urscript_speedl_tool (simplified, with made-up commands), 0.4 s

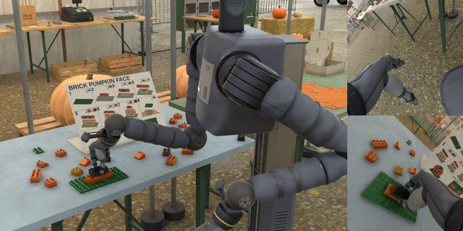R -270 677 1335, -1 100 -2, -63 0 78, 14, tips 15 26 124, 15 66 125, 7 45 63, -10 43 56, -22 42 51. L 70 728 890, 6 100 3, 97 -6 24, 96, tips 15 12 123, 21 -106 124, 4 -106 125, -13 -107 122, -28 -104 102. Base. Camera 1523, 0 34 94, 100 0 0

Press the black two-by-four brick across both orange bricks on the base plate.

right: speedl(in_tool([-0.003, 0.000, 0.030, 0.00, 0.00, 0.00]), a=5)
right: rq_move(253)
right: set_thumb([0.000, 0.000, 0.000])
right: set_index([0.000, 0.000, 0.000])
right: set_middle([0.000, 0.000, 0.000])
right: set_ring([0.000, 0.000, 0.000])
right: set_little([0.000, 0.000, 0.000])
left: speedl(in_tool([-0.001, 0.000, 0.001, 0.00, 0.00, 0.00]), a=5)
left: rq_move(0)
left: set_thumb([0.000, 0.000, 0.000])
left: set_index([0.000, 0.000, 0.000])
left: set_middle([0.000, 0.000, 0.000])
left: set_ring([0.000, 0.000, 0.000])
left: set_little([0.000, 0.000, 0.000])
set_base([0.000, 0.000, 0.000])
